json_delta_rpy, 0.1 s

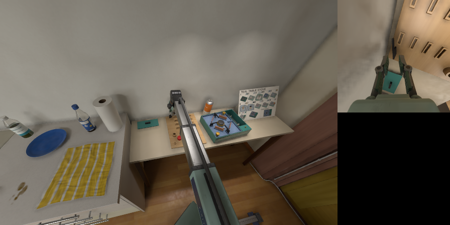R 511 743 91, 6 22 -97, -24 -94 -23, 26. Base. Camera 10 230 789, 48 53 -70, 74 -67 0

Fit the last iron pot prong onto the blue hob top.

{"arm": {"position": {"x": 0.6, "y": 2.3, "z": -10.6}, "rotation": {"roll": -0.2, "pitch": -0.1, "yaw": 0.0}}}
